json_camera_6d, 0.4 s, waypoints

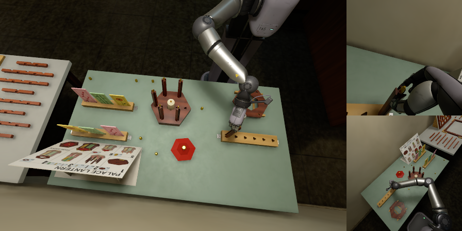R 295 54 709, 29 54 79, -59 75 -29, 16, tips 12 19 105, 12 57 106, 5 37 62, -8 34 55. Base. Camera 865, 1 -36 -93
{"arm": {"position": [0.295, 0.054, 0.709], "rotation": [0.748, 0.383, -0.542, -0.595, 0.750, -0.291], "gripper": 0.016, "thumb": [0.012, 0.019, 0.105], "index": [0.012, 0.057, 0.106], "middle": [0.005, 0.037, 0.062], "ring": [-0.008, 0.034, 0.055]}, "base": [0.000, 0.000, 0.000]}

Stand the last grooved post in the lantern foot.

{"arm": {"position": [0.295, 0.058, 0.719], "rotation": [0.753, 0.377, -0.539, -0.588, 0.754, -0.294], "gripper": 0.000, "thumb": [0.013, 0.025, 0.105], "index": [0.014, 0.047, 0.106], "middle": [0.005, 0.036, 0.062], "ring": [-0.008, 0.034, 0.055]}, "base": [0.000, 0.000, 0.000]}
